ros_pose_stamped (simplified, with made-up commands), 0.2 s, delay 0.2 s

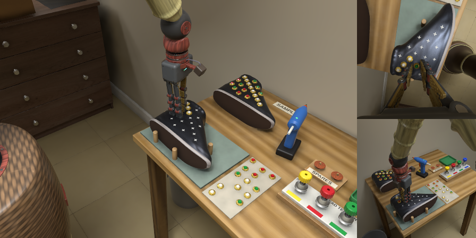R 604 104 109, 3 -3 -100, -90 -44 -1, 24. Camera 226 -577 694, 38 68 -63, 88 -48 0
pose: {position: {x: 0.6044, y: 0.1043, z: 0.1088}, orientation: {x: 0.849, y: -0.528, z: 0.018, w: 0.004}}
gripper: {position: 0.0237}

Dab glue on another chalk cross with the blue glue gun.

pose: {position: {x: 0.6055, y: 0.1046, z: 0.1175}, orientation: {x: 0.849, y: -0.528, z: 0.018, w: 0.004}}
gripper: {position: 0.0238}
